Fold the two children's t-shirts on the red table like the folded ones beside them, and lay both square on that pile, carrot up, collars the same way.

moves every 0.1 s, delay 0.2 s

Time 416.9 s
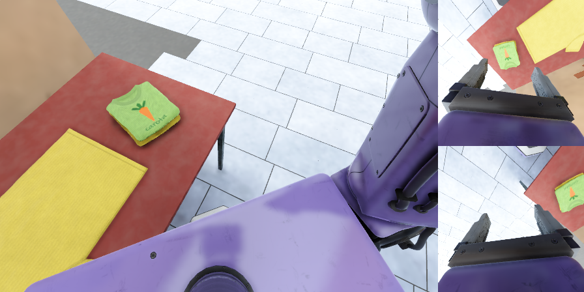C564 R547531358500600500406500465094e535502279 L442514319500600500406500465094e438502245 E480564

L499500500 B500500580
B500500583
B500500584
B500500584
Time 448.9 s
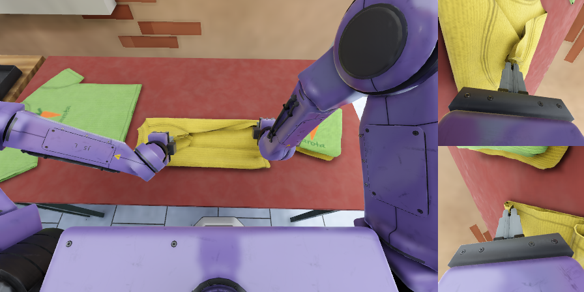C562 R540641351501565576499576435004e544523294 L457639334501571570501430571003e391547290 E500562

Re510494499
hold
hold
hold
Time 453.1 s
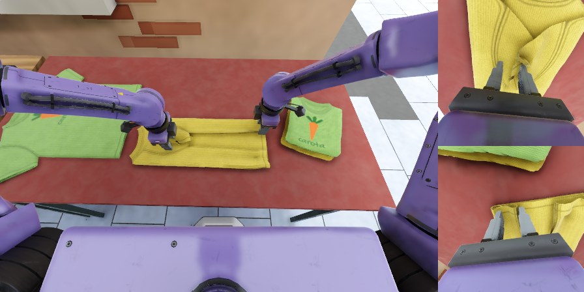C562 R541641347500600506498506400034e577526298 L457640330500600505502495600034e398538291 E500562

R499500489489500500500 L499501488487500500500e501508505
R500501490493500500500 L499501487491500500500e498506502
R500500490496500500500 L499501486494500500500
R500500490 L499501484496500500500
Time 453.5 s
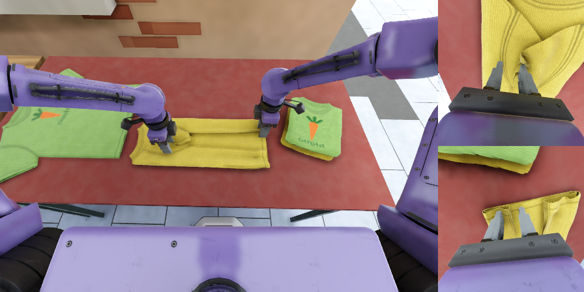C562 R541642343500600492498492400034e579529300 L456641326500600491502509600034e398539292 E500562

R500499490 L499500483497500500500
R500499490499500500500 L499500481497500500500
R500499491 L498501482497500500500
R500499490499500500500 L498501482497500500500
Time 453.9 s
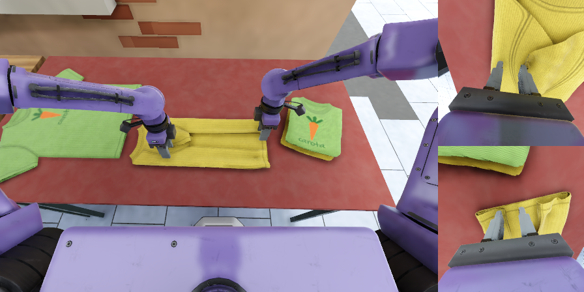C562 R541642340500599489498489401034e580528299 L456641321500599485502515599034e397540292 E500562

R499500490499500500500 L499501484497500500500
R499499490499500500500 L500500486497500500500
R500499489499501500500 L500500489497500500500
R500499489499502500500 L499500493497501500500
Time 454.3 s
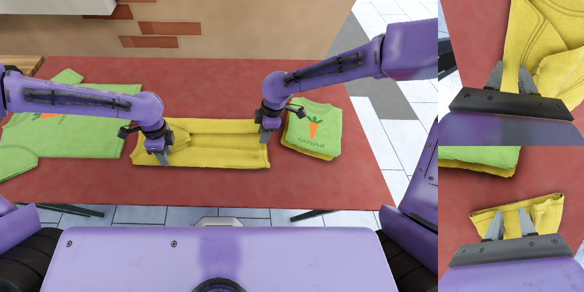C562 R541641337500599488498488401034e580527298 L455641315500598481502519598034e396539290 E500562

R500498489500505500500 L500499496498503500500
R499496488502508499500 L503496498500505500500
R499493487504512499500 L506493500502507499500
R499489486504513499500 L509489501503508498500e499498498
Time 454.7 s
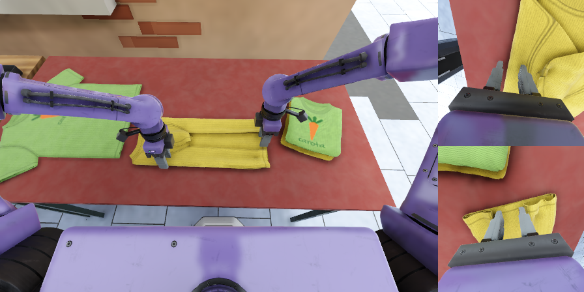C562 R541641333500599487496487401034e580526297 L455641313500598479503521598034e396539290 E500562

R499486486504514499500 L511485501503508498500e500497498
R499484486504514499500e500481481 L513482502503508498500
R499482486504514499500e501481479 L515479503503509499500
R499480485504514499500e500481477 L517478504503509499500
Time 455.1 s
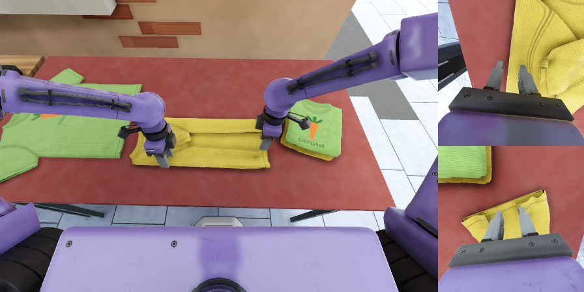C562 R541637328499600492480492402034e578518291 L458637313500598482513518597034e396538290 E500562

R499478484504514499500e496479474 L519476505503509499500
R498478483504514499500e494478472 L519475506502508498500
R499481486504512499500e495482476 L516478506502507498500
L510486505
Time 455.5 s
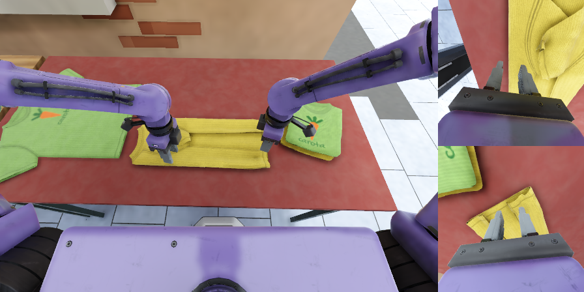C562 R540630323500600497464497407034e577511282 L464630314499599485523515596034e399534290 E500562

R500495497 L505494502
hold
hold
hold
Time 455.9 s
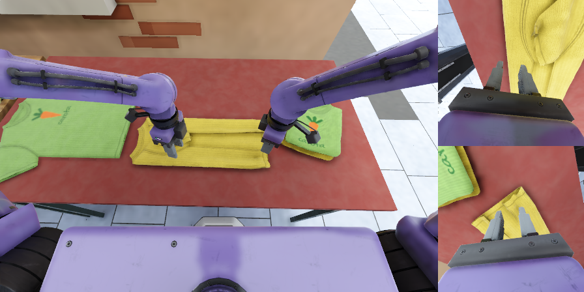C562 R540627321500600501456501410034e577509279 L467625316500599487528513595034e400533290 E500562

hold
hold
R500501499500504500504 L509500509501504500503
R499501498500508500500 L518500519501508500500
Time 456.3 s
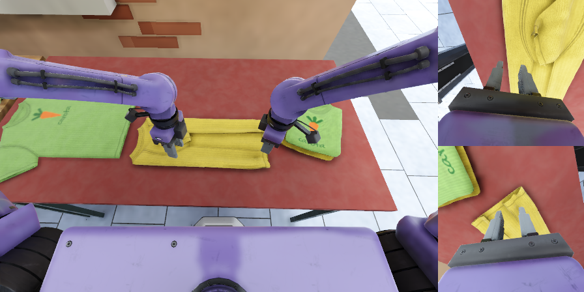C562 R540627321500600500456500410034e577509279 L467625316500599486528513595034e400533290 E500562

R499502497500511500500 L526500527502512499500
R500502496500513500500 L530500531502513499500
R500503496500515500500 L533500533503515498500
R500503496500516500500 L535501535503516498500
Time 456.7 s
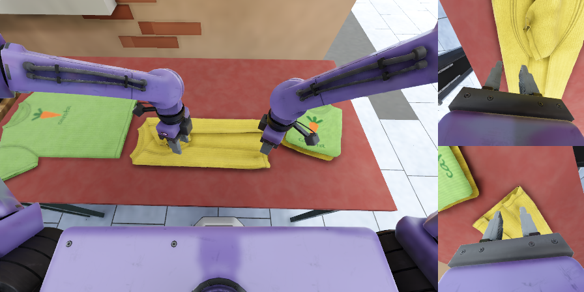C562 R540627320500600500448500414038e574508278 L473625322499599488537512592037e407534296 E500562

R500503496500516500500 L537501535503517498500e533516523
R500503496500517500500 L538501536503518499500
R500504495500518500500 L539501535503519498500
R499505495500519500500 L539501534504520498500
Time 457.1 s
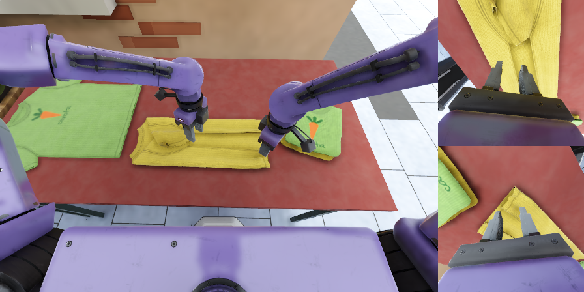C562 R540628319500600500435500424038e572507278 L483625332499600490551509585037e416537301 E500562

R499505495500520500500 L540501532504521498500
R499505496500520500500 L540501529505521498500
R499505497500521500500 L540502524504522498500
R500506497500521500500 L539502520504522498500e532519508
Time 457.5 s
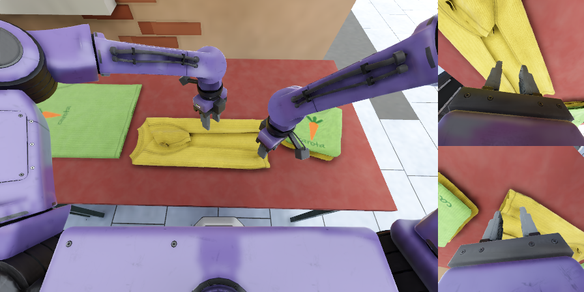C562 R539629317500600500420501439038e567506277 L496626343498600494569506572037e428543308 E500562

R500506497500520500500 L538502514504522498500e530519507
R499506497500518500500 L537503509503520498500
R499506498500516501500 L536504505503519499500
R499507498500513501500 L534506502502517499500
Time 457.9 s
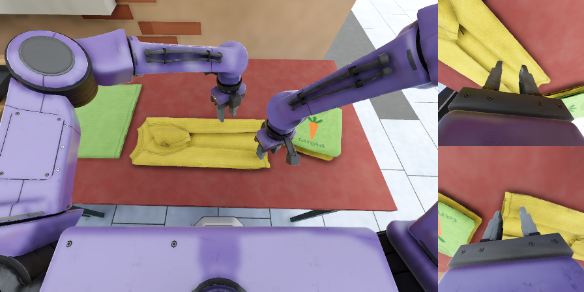C562 R539631316501600500408501460038e562506276 L509626350499600498585502553037e440549311 E500562

R500508498500512500500 L533509502501516500500
R499508498500511500500 L531511501500515500500
R499507499500510500500 L529513502500515500500
R499507499500510500500 L527514501501514499500
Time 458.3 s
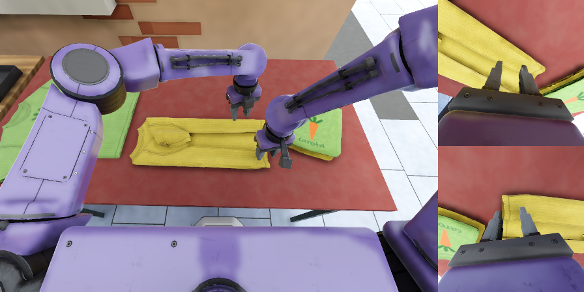C562 R539634316500600500403500477038e559507277 L521628352500600500594500534037e450554312 E500562

R499507499500510500500 L525515501501514499500
R499507499500509500500 L523514501501513499500
R499507499500508500500 L520514501500512500500
R499507500500508500500 L518514501500511500500
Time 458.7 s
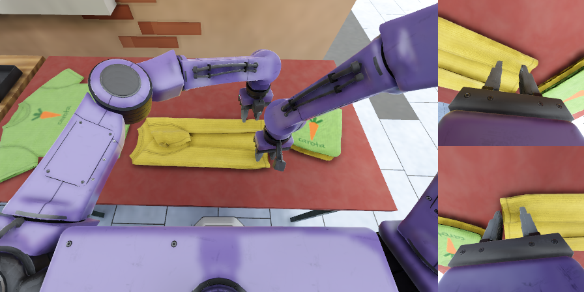C562 R539636315500600500401500489038e556508279 L530633352500600500598500517037e460560311 E500562

R500506500500507500500 L516513501500510500500
R500505500500506500500 L514512501500509500500
R500504500500504500500 L510508500501506500500
hold
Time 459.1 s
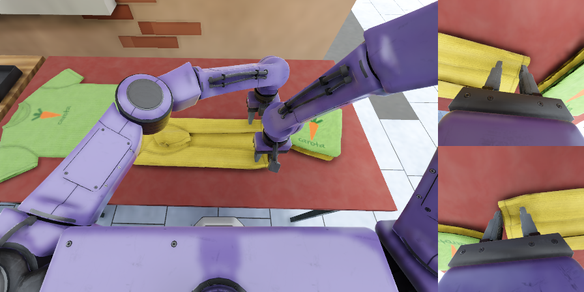C562 R538639315500600500400500498038e554509280 L536638353500600499600500504037e467566308 E500562

hold
L500500500
hold
hold
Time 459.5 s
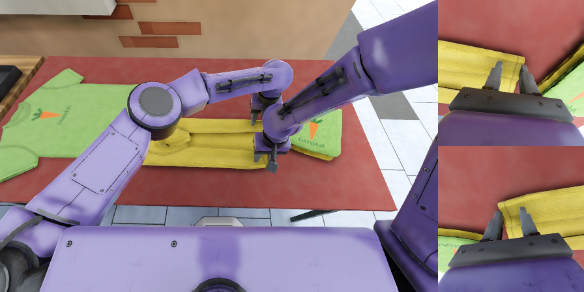C562 R539640315500600500400500502038e553509281 L539640353500600500600500498037e471568307 E500562

R499504500 L500504500
R498511500 L500511498499500499500
R498516500500500501500 L500516498
R498516501 L499517499
R499513500 L500513500
